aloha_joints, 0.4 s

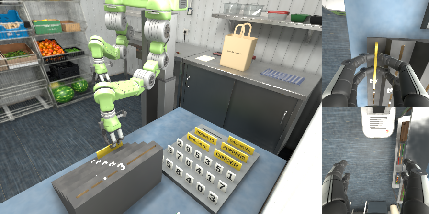R joints -33 -57 94 81 105 165 47, 314 -49 162, 0 0 -100, 0 100 0, 126, tips 18 -74 147, 18 74 147, -18 74 147, -18 -74 147. L joints 19 -6 64 49 44 -132 -59, 500 364 75, -1 8 -100, -4 100 8, 1, tips 18 9 144, 18 -8 144, -18 -8 144, -18 8 144. Torso joints 768. Base. Camera 819 969 678, -61 -60 -52, -72 70 4
[0.332, -0.111, 1.108, 0.853, 0.765, -2.312, -1.038, 0.00, 0.018, 0.009, 0.144, 0.018, -0.008, 0.144, -0.018, -0.008, 0.144, -0.018, 0.008, 0.144, -0.567, -0.989, 1.639, 1.419, 1.828, 2.880, 0.825, 1.00, 0.018, -0.074, 0.147, 0.018, 0.074, 0.147, -0.018, 0.074, 0.147, -0.018, -0.074, 0.147, 0.768, 0.000, 0.000, 0.000]

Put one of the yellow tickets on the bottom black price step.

[0.367, -0.092, 1.101, 0.824, 0.818, -2.311, -1.059, 0.00, 0.018, -0.002, 0.139, 0.018, 0.010, 0.135, -0.018, 0.010, 0.134, -0.018, -0.010, 0.135, -0.568, -0.990, 1.640, 1.418, 1.828, 2.880, 0.825, 1.00, 0.018, -0.074, 0.147, 0.018, 0.074, 0.147, -0.018, 0.074, 0.147, -0.018, -0.074, 0.147, 0.768, 0.000, 0.000, 0.000]
